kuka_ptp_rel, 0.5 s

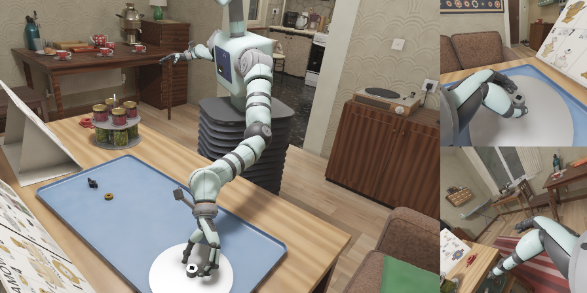R joints -48 28 52 138 108 -39 59, 274 -444 223, 72 63 -29, 63 -77 -11, 81, tips 13 -10 103, 18 89 104, 3 90 105. L joints 23 53 15 52 16 -62 136, 459 789 30, 59 32 -74, 48 -88 0, 39, tips 13 -14 105, 17 -65 105, 4 -65 105. Torso joints 194. Base. Camera 617 1276 607, -34 -82 -45, -94 34 8

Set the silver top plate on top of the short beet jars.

R: PTP_REL {A1 0.01, A2 0.02, A3 -0.01, A4 0.01, A5 -0.05, A6 0.01, A7 0.04}
L: PTP_REL {A1 0.91, A2 -0.09, A3 -0.53, A4 -1.56, A5 -0.68, A6 1.03, A7 -0.09}
L: GRIP(26.9)
L: SET_thumb({thumb_x -0.2, thumb_y -8.9, thumb_z 0.0})
L: SET_index({index_x 0.0, index_y 7.5, index_z 0.0})
L: SET_middle({middle_x 0.0, middle_y 8.1, middle_z 0.0})
